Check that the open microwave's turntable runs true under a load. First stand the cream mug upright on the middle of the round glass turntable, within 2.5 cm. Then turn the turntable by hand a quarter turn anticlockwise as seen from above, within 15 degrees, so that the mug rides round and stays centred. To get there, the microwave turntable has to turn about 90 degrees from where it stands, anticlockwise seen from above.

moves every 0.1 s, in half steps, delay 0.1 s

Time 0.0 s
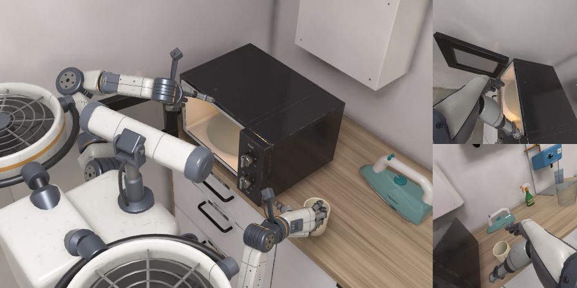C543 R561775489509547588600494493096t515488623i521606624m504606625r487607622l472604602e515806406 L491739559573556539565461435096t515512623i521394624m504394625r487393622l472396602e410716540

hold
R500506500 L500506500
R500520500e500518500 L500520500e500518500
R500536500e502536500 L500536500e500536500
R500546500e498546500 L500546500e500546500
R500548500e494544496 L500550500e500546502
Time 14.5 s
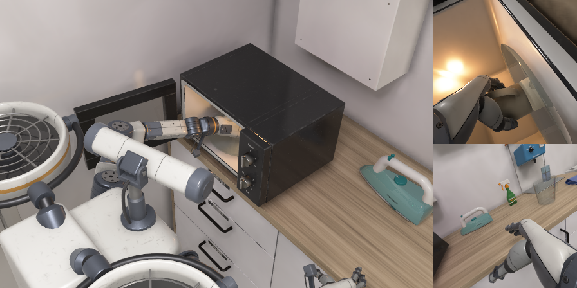C543 R585801454509547588600494493096t515488623i521606624m504606625r487607622l472604602e510808370 L530805611543529586410500545070t515496625i521411626m504410626r488410622l473409608e432770549

hold
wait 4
L500500500t500467496i500518499m500509499r500505500
Lt500489500i500506500m500503500r500502500l500501500
Lt500501500i500499500m500499500r500499500l500499500
Lt499503500i500497500m500497500r500497500l500498499
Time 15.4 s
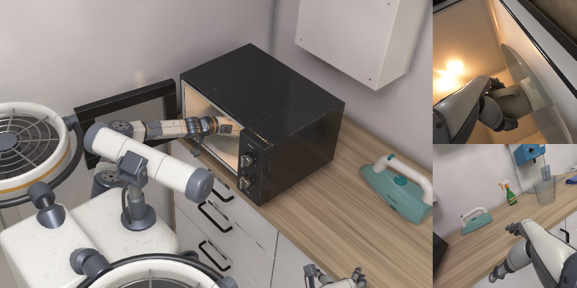C543 R585801454509547588600494493096t515488623i521606624m504606625r487607622l472604602e510808370 L530805611543529586410500545072t516497625i521410625m504410626r488409622l473409608e432770549

Lt499504500i500495500m500495500r500495500l500497499
Lt499506500i500493500m500493500r500494500l500494498
Lt500504500i500497500m500497500r500497500
Lt500501500l500498499
L498500498t500506499i500494500m500494500r500493500l499494497
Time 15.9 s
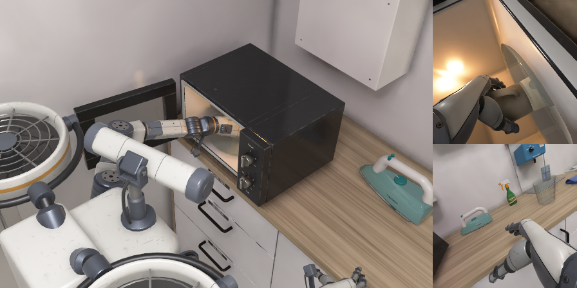C543 R585801454509547588600494493096t515488623i521606624m504606625r487607622l472604602e510808370 L530805611543529586410500545085t515504625i521404626m504403626r488403622l473404606e432769549

L495500490t500507499i500494500m500492500l499493496
L491500478i500494499r500493500
L484500465r500497500
L480498453
L471496445498498498500
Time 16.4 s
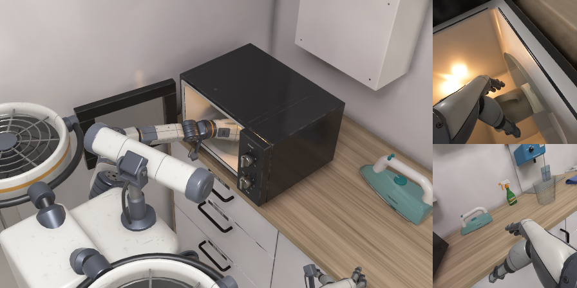C543 R585801454509547588600494493096t515488623i521606624m504606625r487607622l472604602e510808370 L527805605543529586410500545096t515511623i521396625m504395626r487394622l473400605e427775548

L467492446496496496500
L457492448489492491500
L450490455483488485500e446544459
L444490463479486481500e449550451
L444492469477484479500e457552444
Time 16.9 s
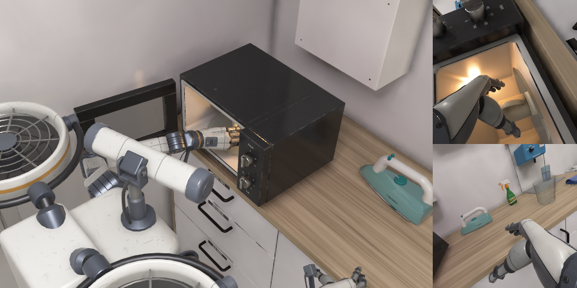C543 R585801454509547588600494493096t515488623i521606624m504606625r487607622l472604602e510808370 L515803591539535585408512538096t515511623i521396625m504395626r487394622l473400605e412787539

L455494478481486483500e469542452
L467496486485490489500e482530465
L484500493492494494500
hold
hold
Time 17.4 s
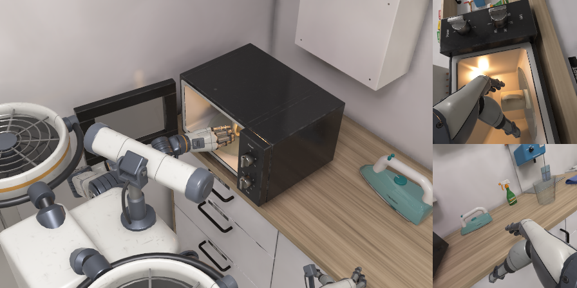C543 R585801454509547588600494493096t515488623i521606624m504606625r487607622l472604602e510808370 L505803587536542584407526527096t515511623i521396625m504395626r487394622l473400605e404796528

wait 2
Lt503499500i500499499
Lt525485502i501494497m500494499r500498499
Lt552455493i503477488m500478495r499489496l498496498
Lt555427474i505464477m500463486r497475488l494489493
Lt525414456i505466474m500467484r496470483l490484488
